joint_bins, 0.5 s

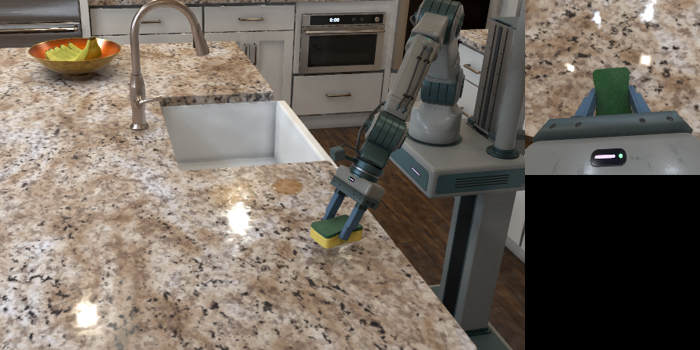R joints -57 46 -8 80 -20 32 51, 538 504 318, 46 14 -88, 27 -96 -1, 55. Torso joints 560. Camera 989 1643 1012, -22 -88 -43, -97 23 3

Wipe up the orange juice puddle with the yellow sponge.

134 96 108 191 121 100 145 126 127
